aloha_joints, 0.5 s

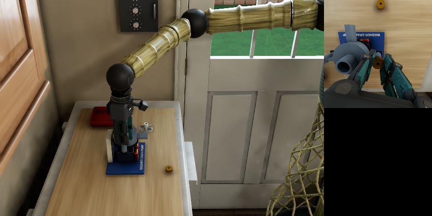R joints 79 33 95 74 -97 -85 77, 905 -142 1011, 0 0 -100, 58 81 0, 23. Torso joints 803. Base. Camera 1138 869 1738, -30 -81 -51, -94 35 0
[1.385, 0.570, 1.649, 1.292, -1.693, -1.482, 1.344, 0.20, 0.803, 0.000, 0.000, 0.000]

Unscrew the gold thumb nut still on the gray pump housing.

[1.407, 0.572, 1.616, 1.291, -1.668, -1.464, 0.324, 0.16, 0.803, 0.000, 0.000, 0.000]
